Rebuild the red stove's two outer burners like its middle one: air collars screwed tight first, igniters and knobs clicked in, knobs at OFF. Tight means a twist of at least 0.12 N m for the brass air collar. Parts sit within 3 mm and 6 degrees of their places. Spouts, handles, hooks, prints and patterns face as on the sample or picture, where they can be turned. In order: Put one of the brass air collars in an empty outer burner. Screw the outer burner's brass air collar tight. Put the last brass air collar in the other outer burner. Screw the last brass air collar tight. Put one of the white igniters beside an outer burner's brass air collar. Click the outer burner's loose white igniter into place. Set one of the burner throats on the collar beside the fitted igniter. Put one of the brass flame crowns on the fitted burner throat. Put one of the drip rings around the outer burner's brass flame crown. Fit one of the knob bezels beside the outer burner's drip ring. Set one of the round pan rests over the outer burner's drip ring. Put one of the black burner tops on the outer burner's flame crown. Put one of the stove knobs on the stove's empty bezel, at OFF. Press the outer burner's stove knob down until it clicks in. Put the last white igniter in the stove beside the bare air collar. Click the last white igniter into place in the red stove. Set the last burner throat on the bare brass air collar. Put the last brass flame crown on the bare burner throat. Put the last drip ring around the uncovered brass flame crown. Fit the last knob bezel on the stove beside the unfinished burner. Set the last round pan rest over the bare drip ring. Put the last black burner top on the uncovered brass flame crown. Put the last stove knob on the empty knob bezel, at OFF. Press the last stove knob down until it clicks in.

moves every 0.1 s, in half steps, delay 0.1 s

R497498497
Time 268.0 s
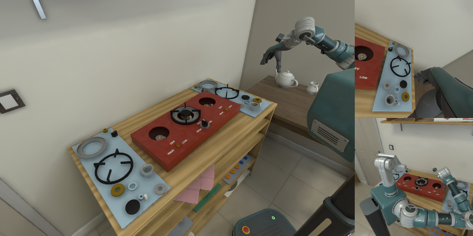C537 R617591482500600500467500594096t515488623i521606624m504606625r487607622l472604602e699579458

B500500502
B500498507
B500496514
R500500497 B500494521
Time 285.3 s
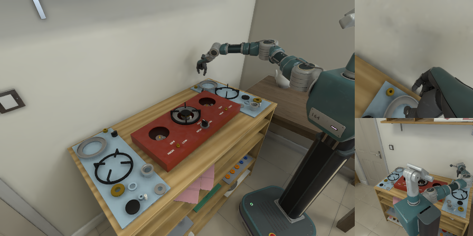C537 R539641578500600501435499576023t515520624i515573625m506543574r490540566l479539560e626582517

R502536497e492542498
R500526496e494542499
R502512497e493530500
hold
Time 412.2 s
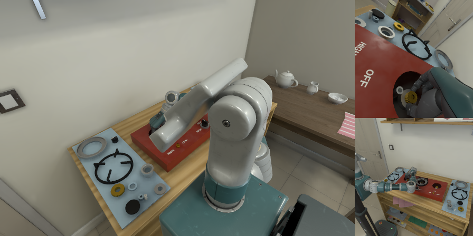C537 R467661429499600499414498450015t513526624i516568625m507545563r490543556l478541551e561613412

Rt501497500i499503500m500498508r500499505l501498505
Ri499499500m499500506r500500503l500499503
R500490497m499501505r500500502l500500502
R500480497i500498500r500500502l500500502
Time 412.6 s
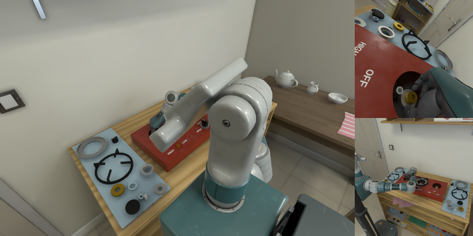C537 R467661429499600499413498450021t515522624i515572625m506543572r490541562l479539556e561613412

R500462497t500501501r500500502
R499444496r500500502l501500502
R498444484r500500502
R497456467500498500500r500500502
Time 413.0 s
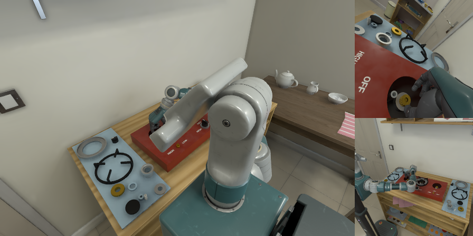C537 R467652429498600499413498450020t515522625i515571625m506544574r490541564l479539558e561611413

R495474440500494500500l500500501
R492484417502490499500
R491492402502488499500e504498499
R489498396500488500500e503496500
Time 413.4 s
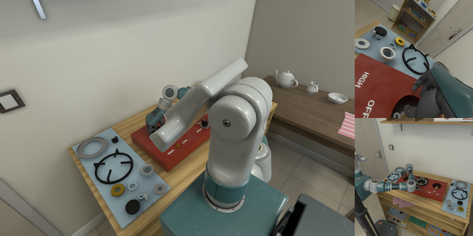C537 R466647415499600500416499445020t515523625i515571625m506544574r490541566l479539560e563609413

R489504393500488500500
R489508393500488500500
R490510395500488500500
R490510395498488501500
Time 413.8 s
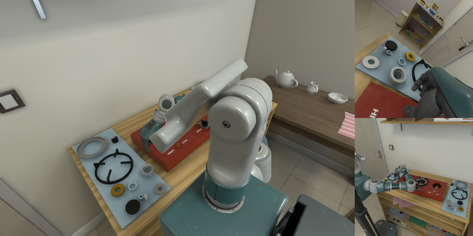C537 R463648392499600500422499438020t515523625i515571625m506544574r490541566l479539560e561609413

R490512395498486501500
R490514395500486500500
R489516396500488500500e457510504
R489518396500488500500e448508503
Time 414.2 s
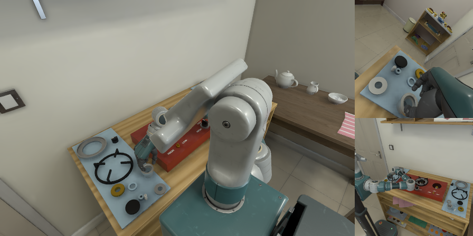C537 R461651370499600500428499430020t515523625i515571625m506544574r490541566l479539560e554612414

R491518402500488500500
R493520411500490500500
R495518433500494500500
R498514458
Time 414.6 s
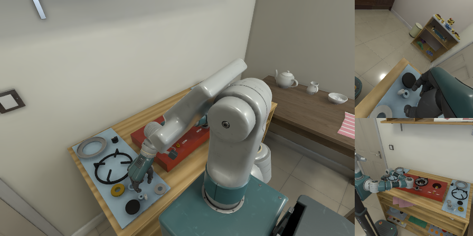C537 R459656350499600500434500425020t515523625i515571625m506544574r490541566l479539560e542615414

R498510478
R500504490
hold
hold
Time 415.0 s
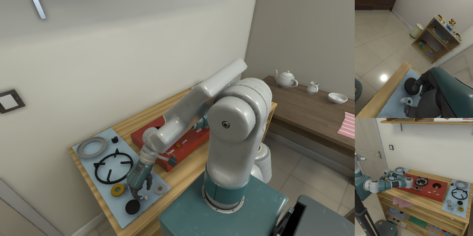C537 R459657346499600500434499425020t515523625i515571625m506544574r490541566l479539560e538617413

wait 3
R502502499
hold
hold
R499500498
R500502497
R503504498
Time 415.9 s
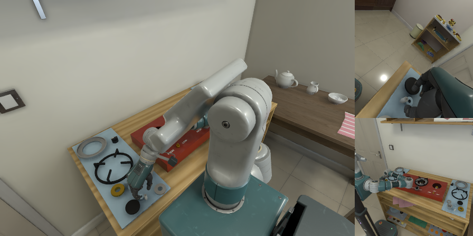C537 R459658346499600500434499425020t515523625i515571625m506544574r490541566l479539560e539617413

R505506496
R503508498
R503508498
R502508499
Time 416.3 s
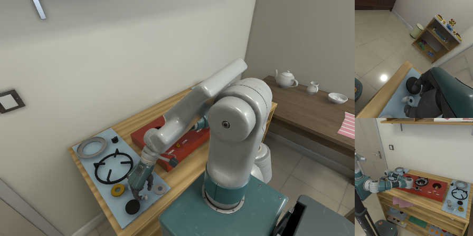C537 R460659346499600500434499425020t515523625i515571625m506544574r490541566l479539560e539618413

R500510497
R500510497
R499510496
R500510497
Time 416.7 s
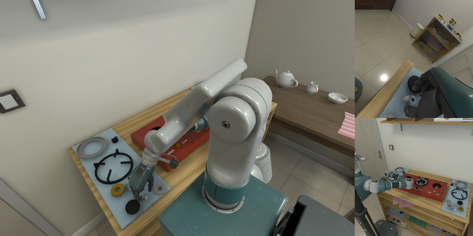C537 R460661346499600500434499425020t515523625i515571625m506544574r490541566l479539560e540619413

R500508497
R500508497
hold
hold
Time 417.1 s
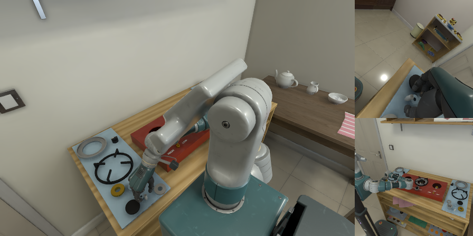C537 R460663346499600500434499425020t515523625i515571625m506544574r490541566l479539560e540620412

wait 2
Rt500505500i500497500
Rt500506500i500496500
Rt500506499i500496500
Rt500506500i500495500
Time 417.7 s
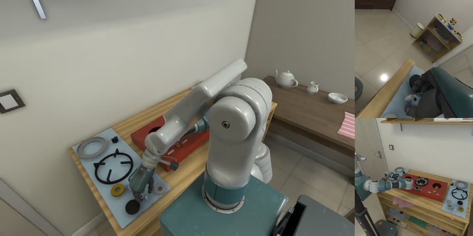C537 R460663346499600500434499425015t515526625i515570625m506544574r490541566l479539560e540620412

Ri500495500
Rt500503500i500495500
Rt500505500i500495500
Rt500505500i500495500
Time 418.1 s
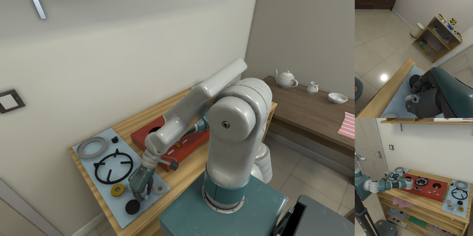C537 R460663346499600500434499425007t515532625i515564625m506544574r490541566l479539560e540620412

Rt500505500i500495500
Rt500505500i501495500
Rt500503499i500497499
Rt501507498i501494498m500500498r500500499l500500499
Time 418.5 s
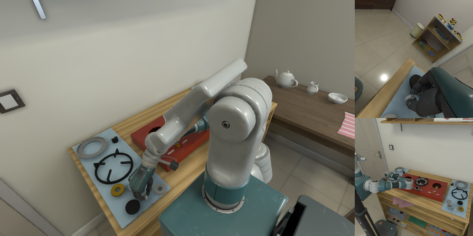C537 R460663346499600500434499425001t515536625i516560626m506544574r490541566l479539560e540620412

R500498497t501509497i501491497m500500497r500500497l501500497
R500486497t501509497
R500470500t501510497i502491497m500500497r500500497l501501497
R501452514m500500497r500500497l501501497
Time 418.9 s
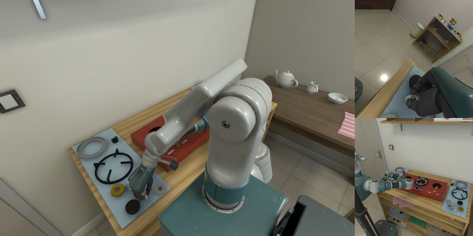C537 R460662346499600500434499425000t515537625i516559626m506544572r490541563l479539557e540619413

R506442533500502500500m500500497
R513446564500504500500i501491497m500500497r500500497l500500498
R517456589500506500500m500500497l500500498
R519468600500506500500m500500497r500501497l500500498
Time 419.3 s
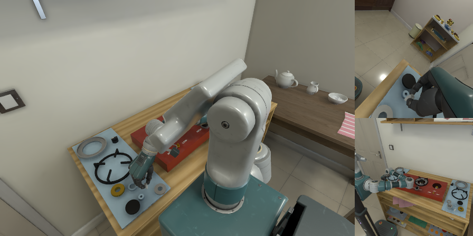C537 R461651354499600500433499426000t515537625i516559625m506544568r490541560l479540554e546613414

R520478605500506497500
R518484606500506497500m500500497r500501498l500501498e550478496
R518488606500506500500
R518490606501508502500
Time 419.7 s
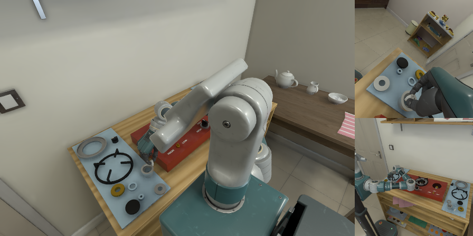C537 R466646378500600499430499429000t515537625i516559625m506544565r490542557l479540552e559609413

R520494605502508499500m500501499r499501499l500501499
R520498605502506499500
R520502605502506499500
R519504597502506499500
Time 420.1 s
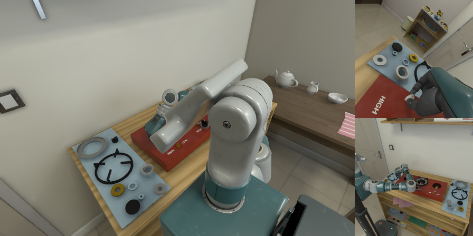C537 R470644401499600499426499433000t515537625i516559625m506545563r490542556l478541551e565608412

R516506584502506499500
R511508558
R505508532
R502504512
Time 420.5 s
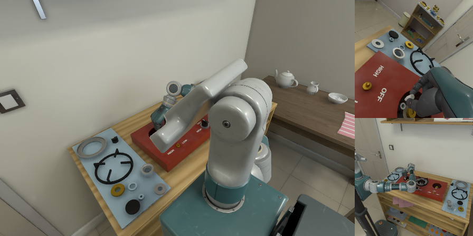C537 R474646420500600499423499436000t515537625i516559625m506545563r490542556l478542551e565608412

hold
hold
hold
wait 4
R502502496e504494499
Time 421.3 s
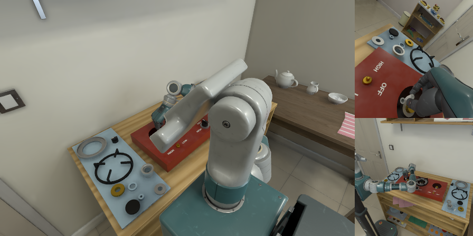C537 R474646422500600500423500436000t515537625i516559625m506545563r490542556l478542551e565609412

R502506496
R502508496500500503500
R502510496
R500508497
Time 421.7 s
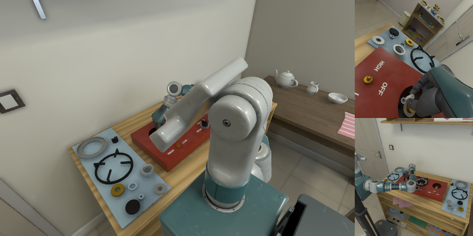C537 R474648422499600500423499436000t515537625i516559625m506545563r490542556l478542551e566608412

R500508497
R500508497
R500508497
R500510497
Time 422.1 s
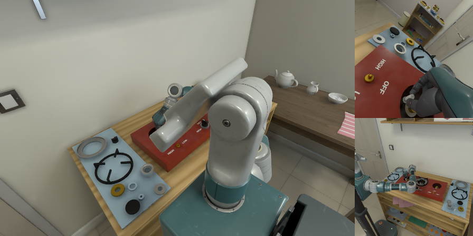C537 R474650422499600500423499436000t515537625i516559625m506545563r490542556l478542551e566609412

R500510497
R500508497
R499506496
hold
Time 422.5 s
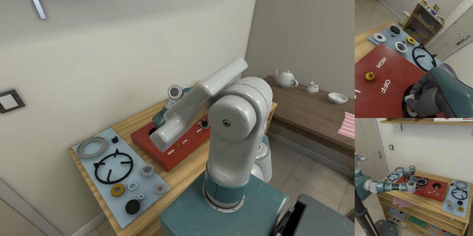C537 R474652422499600500423499436000t515537625i516559625m506545563r490542556l478542551e566609412

hold
Rt502509497i501492498r500501500
Rt501504499i500496499
Rt500499500i500500499r500499500
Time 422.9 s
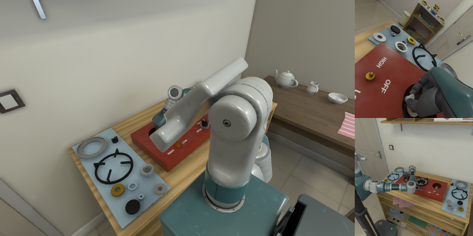C537 R474652422499600500423499436000t515537625i516559625m506545563r490543556l478542551e566610412

Ri500501500r500499500
Rt500498500i500502500
R500500497t500498500i500502500
Rt500497500i500503500
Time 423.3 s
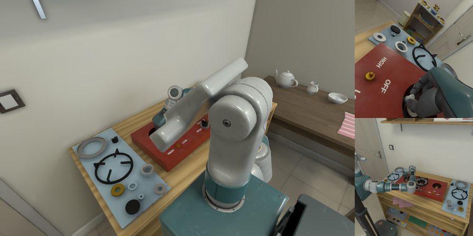C537 R474652422499600500423499436003t515535625i516560626m506545563r490542556l478542550e566610412

Rt500495500i499503500m500500503r500499502l500500503
Rm500499506r500499506l500499503
Rm500497506r500500505l501498506
Rm500499506r500499503l500499503
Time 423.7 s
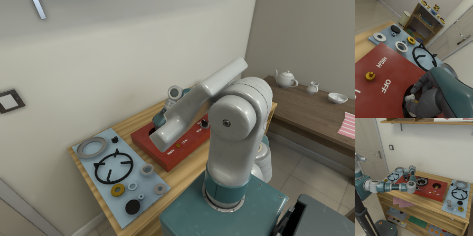C537 R474653422499600500423499436009t515531625i515564626m506545566r490541558l478541553e566610412

R500492497498500501500m500501504r500500502l501498503
R500482497497500502500m500501504r500500502l501499503
R500478500497500505500r500501503
R500480500495500507500r500500502
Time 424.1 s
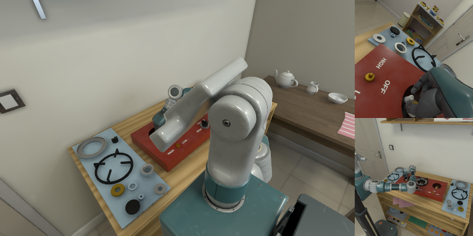C537 R474651422498600498423497436009t515530625i515564626m506544572r490541563l479539557e566609412

R499486498497500505500m500500501r500500502l500500501
R499492498m500500501l500500501
Rr500499501
Rr500499501
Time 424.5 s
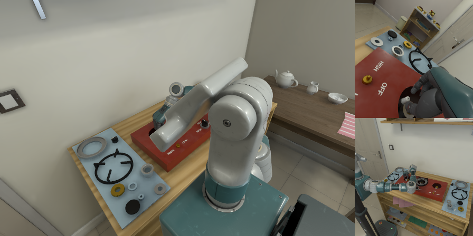C537 R474648422494600496424493436009t515530625i515564626m506544574r490541565l479539559e567609411

Rt500502500i500499500
Rt500506500i501495500
Ri501495500
Rt500506500i501494500
Rt500506500i500494500
